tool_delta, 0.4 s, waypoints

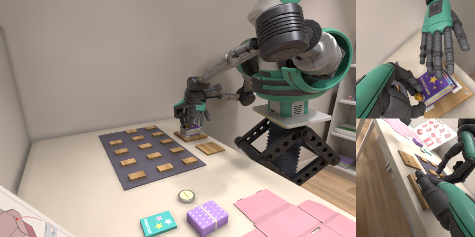R 110 361 978, -6 96 -28, -19 -29 -94, 28, tips 55 104 74, 26 141 100, 4 153 102, -17 145 97, -40 124 84. L 38 299 843, -1 100 2, 43 2 -90, 19, tips 15 -30 124, 24 -64 126, 6 -64 125, -10 -40 66, -21 -39 59. Base. Camera 362, 0 31 95, 100 1 0

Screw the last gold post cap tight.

R500496507505501499485t500500500i501502497m501481517r500496504l500500500 L500499500500499437499t500500500i500500500m500500500r500500499l500500500 B500501500
